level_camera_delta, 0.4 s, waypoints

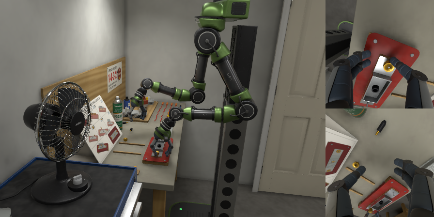R -146 579 1613, 0 100 0, 79 0 61, 64, tips 0 -41 145, 12 40 147, -12 40 147. L 21 650 1272, 0 100 0, -99 0 -14, 42, tips 0 32 146, 12 -28 147, -12 -28 147. Base. Camera 700, 1 30 95, 100 -4 0

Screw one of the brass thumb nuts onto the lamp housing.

R500500501500500500501t500500500i500500500m500500500 L490500511500501500498t500498500i500500500m500500500 B500500500
